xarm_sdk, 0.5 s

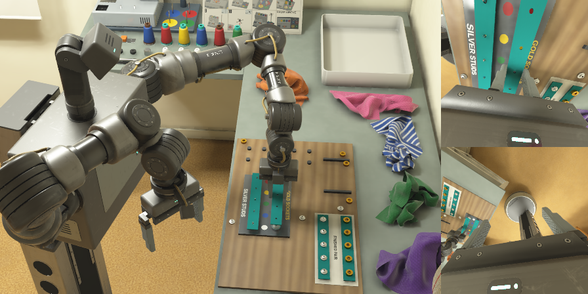R 372 -212 456, 0 0 -100, -50 -86 0, 110. L 444 328 63, 1 -3 -100, 97 24 0, 32. Base. Camera 790 -994 1452, -28 70 -66, 94 35 -3
right.set_servo_cartesian([372.4, -212.1, 455.9, -179.9, -0.1, -30.3])
right.set_gripper_position(850)
left.set_servo_cartesian([443.8, 327.6, 62.9, 179.8, 2.1, 104.0])
left.set_gripper_position(244)
base.move(0.0, 0.0, 0.0)

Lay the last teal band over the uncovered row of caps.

right.set_servo_cartesian([372.0, -211.8, 456.0, -179.9, -0.2, -30.3])
left.set_servo_cartesian([443.8, 327.5, 50.7, 179.9, 2.2, 103.9])
left.set_gripper_position(213)
base.move(0.1, 0.0, 0.0)
